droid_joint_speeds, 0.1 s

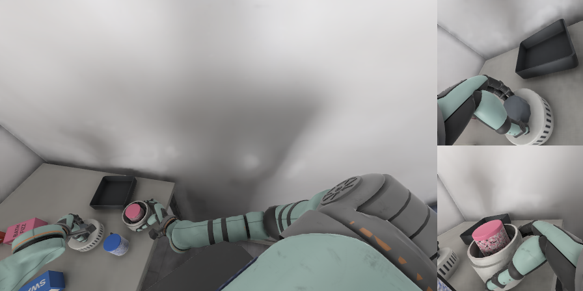R joints 16 14 -62 87 115 48 -36, 409 62 828, 43 80 -42, 88 -47 0, 81, tips 12 -9 104, 17 86 105, 4 85 106. L joints 30 52 -53 109 41 -82 98, 451 236 856, 0 0 -100, -99 -17 0, 49, tips 12 -5 105, 18 -67 105, 3 -67 106. Torso joints 333. Base. Camera 82 -43 1461, 55 -38 -75, -54 -84 3

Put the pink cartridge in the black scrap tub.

[0.00, 0.00, 0.00, 0.00, 0.00, 0.00, 0.00, 0.17, 0.000, 0.000, 0.000, 0.000, 0.000, 0.000, 0.000, 0.000, 0.000, 0.00, 0.00, 0.00, 0.00, 0.00, 0.00, 0.00, 0.16, 0.000, -0.025, 0.001, 0.000, 0.000, 0.000, 0.000, 0.000, 0.000, 0.000, 0.000, 0.000, 0.00]
